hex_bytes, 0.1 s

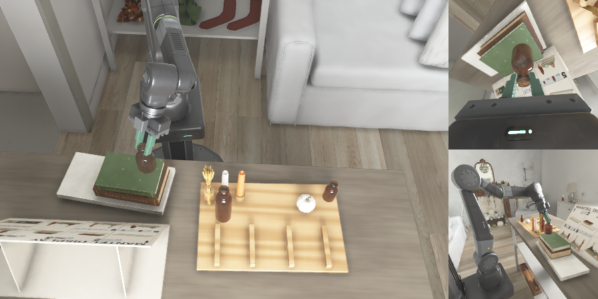R -213 981 703, -26 90 -33, 78 0 -62, 26. Base. Camera 1204, 1 81 58, 100 -2 0

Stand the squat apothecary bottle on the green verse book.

7F37FE82C8037F881BD69800800800
